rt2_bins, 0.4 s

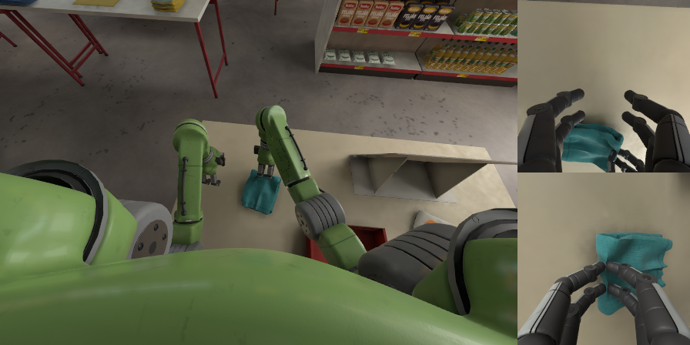R 395 10 50, -27 -1 -96, -95 15 26, 0, tips 19 -5 147, 18 11 147, -18 12 146, -18 -4 147. L 355 204 100, 10 0 -99, 99 -4 10, 57, tips 18 37 146, 18 -36 147, -18 -36 147, -18 37 147. Base. Camera 92 8 703, 42 5 -91, 11 -99 0

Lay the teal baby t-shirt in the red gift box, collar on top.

0 128 128 132 128 132 128 255 128 128 128 128 128 128 128 128 128 128 128 128 128 128 128 128 128 128 139 128 128 128 128 128 128 128 128 128 128 128 128 128 128 128
